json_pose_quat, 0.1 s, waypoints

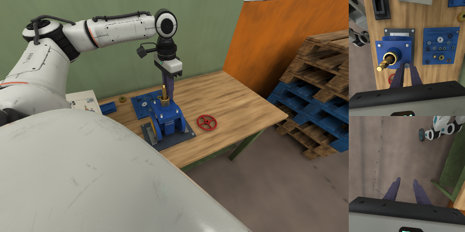R 382 -588 1128, 0 0 -100, 40 92 0, 45. L 436 343 996, 0 0 -100, 30 95 0, 19. Base. Head 40 49. Camera 130 50 1330, 50 43 -75, 64 -76 0
{"right": {"position": [0.382, -0.588, 1.128], "rotation": [0.002, 0.205, 0.979, 0.000], "gripper": 0.045}, "left": {"position": [0.436, 0.343, 0.996], "rotation": [0.000, 0.151, 0.988, 0.000], "gripper": 0.019}, "base": [0.000, 0.000, 0.000], "head": [0.700, 0.850]}

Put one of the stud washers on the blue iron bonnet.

{"right": {"rotation": [0.001, 0.201, 0.980, 0.003]}, "left": {"position": [0.436, 0.343, 0.988], "rotation": [0.001, 0.149, 0.989, 0.000], "gripper": 0.016}}
